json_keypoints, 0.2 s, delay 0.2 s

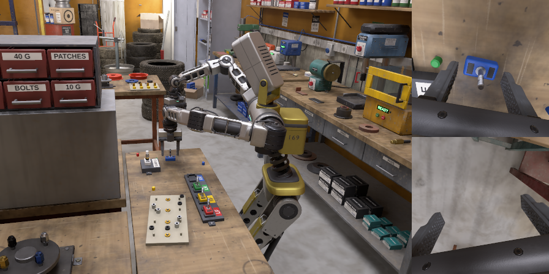R 478 -355 132, 0 0 -100, 75 66 0, 110. L 477 -106 38, 0 0 -100, -99 -15 0, 62. Base. Camera 307 1503 757, 0 -93 -36, -100 -1 4
{"right": {"points": [477.9, -355.4, 251.5, 429.5, -398.2, 131.4, 526.9, -312.2, 131.7]}, "left": {"points": [477.8, -106.1, 158.4, 436.9, -112.3, 38.6, 517.9, -99.8, 38.3]}, "base": [0.0, 0.0, 0.000]}

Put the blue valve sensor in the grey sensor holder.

{"left": {"points": [478.2, -106.1, 142.1, 437.5, -112.3, 22.2, 518.4, -99.9, 22.0]}}
